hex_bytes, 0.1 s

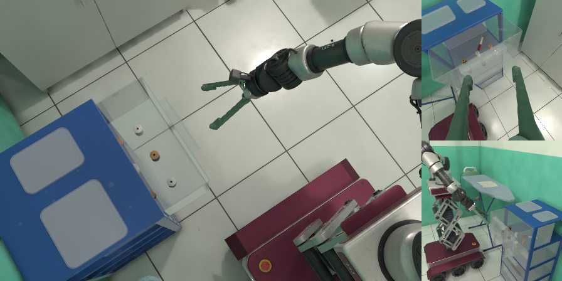R 8 1215 369, -69 71 -14, -20 0 98, 96. Camera 1453, 1 98 22, 100 -1 0

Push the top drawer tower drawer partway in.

7FC7FA7F7800800800000
